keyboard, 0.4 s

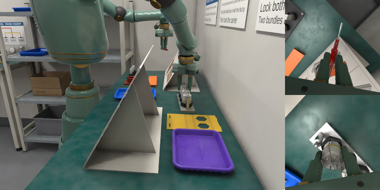R 191 305 945, 1 100 0, 82 -1 -57, 36. L 142 184 1467, 0 100 0, 93 0 38, 12. Base. Camera 360, 0 33 94, 100 1 0

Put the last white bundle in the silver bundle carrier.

R> f9 x36 L> x12
